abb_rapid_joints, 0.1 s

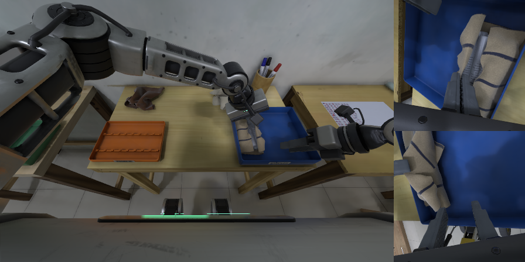R joints 55 103 -82 132 102 -39 21, 300 -293 70, 26 48 -84, 0 -87 -50, 38. L joints 93 -4 -110 82 -79 37 -99, 391 -201 79, 0 -56 -83, 0 83 -56, 2. Torso joints 334. Base. Head 0 56. Camera 111 0 444, 56 0 -83, 0 -100 0
T_ROB_R: MoveAbsJ [55.0,102.6,-81.5,131.9,102.4,-39.0,21.2], vmax, fine, tool0;
T_ROB_R: g_MoveTo 37.5;
T_ROB_L: MoveAbsJ [92.9,-3.7,-109.8,82.3,-79.2,37.0,-98.7], vmax, fine, tool0;
T_ROB_L: g_MoveTo 2.0;
Set_torso [333.6];
Set_base [0.0,0.0,0.0];
Set_head [-0.1,56.1];

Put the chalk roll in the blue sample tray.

T_ROB_L: MoveAbsJ [92.8,-2.7,-109.6,83.4,-79.6,36.0,-98.6], vmax, fine, tool0;
T_ROB_L: g_MoveTo 0.0;
Set_head [-0.2,56.0];
